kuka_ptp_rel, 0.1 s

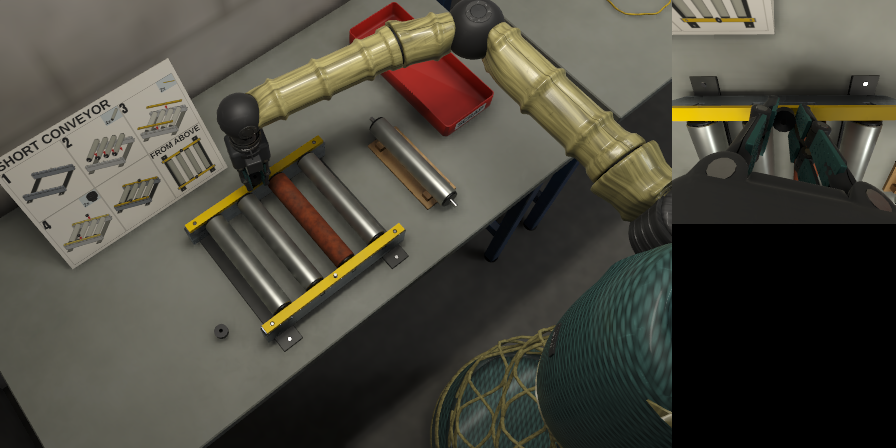R joints 94 36 81 82 94 84 94, 874 -181 107, 0 0 -100, -75 -67 0, 25. Torso joints 627. Base. Camera 457 398 1371, 15 -38 -91, -94 -35 -1

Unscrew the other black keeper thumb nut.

PTP_REL {A1 0.01, A2 -0.06, A3 -0.04, A4 -0.16, A5 0.20, A6 0.06, A7 -11.07}
GRIP(0.0)
